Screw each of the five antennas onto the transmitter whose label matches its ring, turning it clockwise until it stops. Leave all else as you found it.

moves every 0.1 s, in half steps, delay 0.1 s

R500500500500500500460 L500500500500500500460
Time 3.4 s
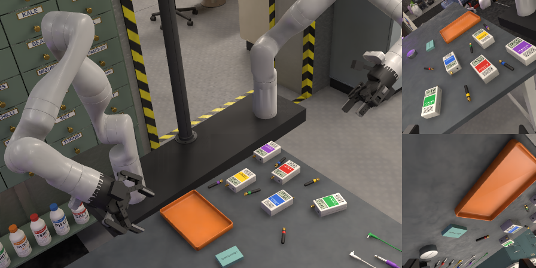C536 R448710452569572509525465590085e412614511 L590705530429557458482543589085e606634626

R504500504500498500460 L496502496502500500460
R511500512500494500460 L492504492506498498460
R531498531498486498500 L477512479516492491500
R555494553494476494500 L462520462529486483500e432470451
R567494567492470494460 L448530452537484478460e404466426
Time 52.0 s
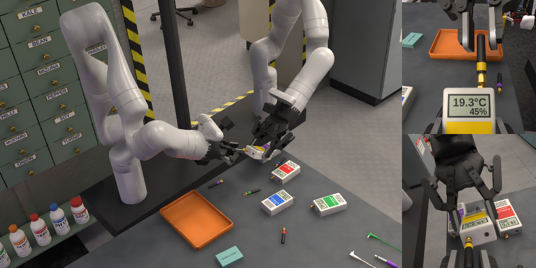C536 R505711508562558553555515418019e419614512 L522723518437557447435500576044e573620614

R500500500462466468500e461508476
R498500500460464468500e457510474
R500500500462464468500e452514468
R500500500460464466500e446520461
R500500500456460462500e436530453
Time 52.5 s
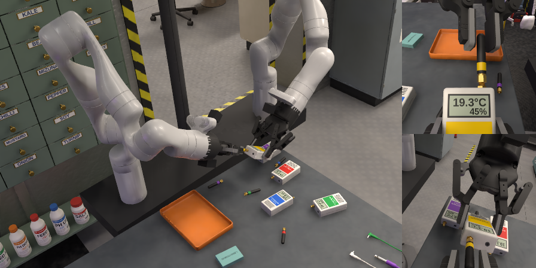C536 R505711508562558553577467446019e406617503 L522723518437557447435500576044e573620614

R498500500454456460500e429540441
R500498498454458460500e433544441
R502498500456460462500e452536456
R500500502458462464500e468528467
R500500502458460464500e473528471
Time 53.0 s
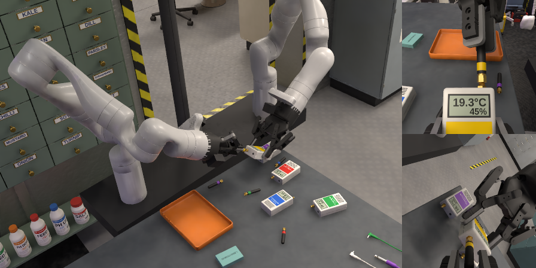C536 R505711508562558553568426501019e391627490 L522723518437557447435500576044e573620614

R500500500456460464500e473530469
R500500500456460462500e473532469
R498500500456458460500e474534467
R500500500454456460500e476538465
R502500500452456460500e476540465
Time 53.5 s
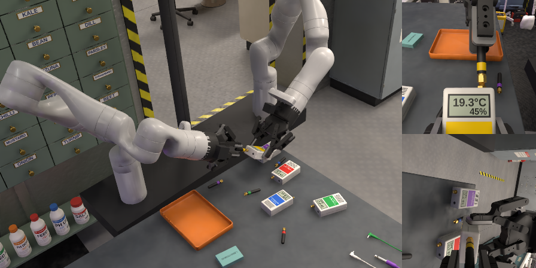C536 R505711508562557553526421555019e384637481 L522723518437557447435500576044e573620614

R500500500452456460500e478544465
R500500500450454458500
R500500500450454456500
R500500500450454456500
R500500500448452456500
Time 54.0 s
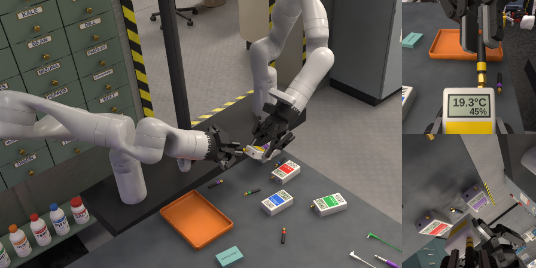C536 R505711508563557553467458584019e378650471 L522723518437557447435500576044e573620614

R500500502448452456500
R500500502450454458500
R500500502450452458500
R500500500450454458500
R500500498450454458500
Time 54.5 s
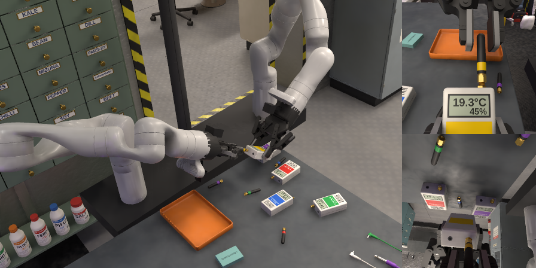C536 R505711508562557553426521564019e377665461 L522723518437557447435500576044e573620614

R500500500452456460500
R502500500452458460500
R500500502454456460500
R500500500454458462500
R500500500454460464500
